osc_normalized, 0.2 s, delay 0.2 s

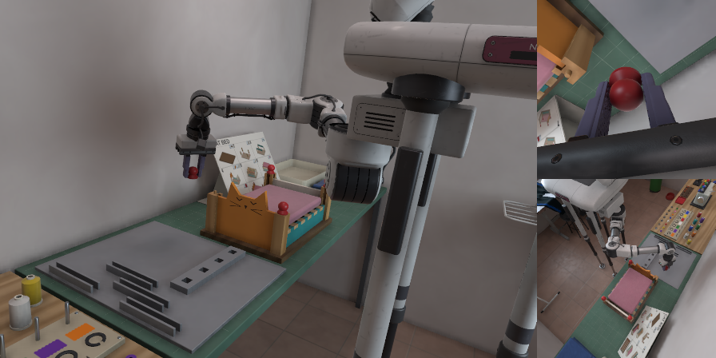R 768 -119 986, 18 -11 -98, 51 86 0, 32. Base. Camera 32 798 1318, 44 -86 -27, -87 -48 10

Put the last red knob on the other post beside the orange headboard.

[-0.059, -0.136, -0.114, 0.000, 0.000, 0.000, 1.00, 0.000, 0.000, 0.000]
